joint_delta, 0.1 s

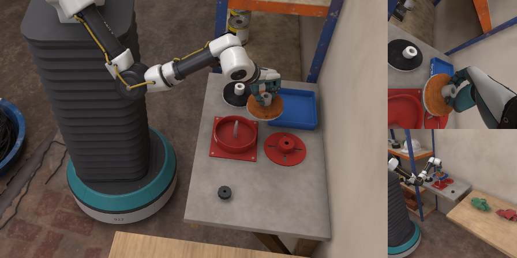R joints 27 25 94 42 -79 -49, 580 -338 999, 30 -19 -94, 67 74 6, 25, tips 16 26 124, 24 67 125, 5 65 125, -10 43 56, -22 42 51. Torso joints 427. Base. Camera 319 -1198 1884, 3 64 -77, 100 -3 1

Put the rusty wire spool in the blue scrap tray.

R579429380455513420486t503537484i497480493m500483492r500499500l501500500 B500500500
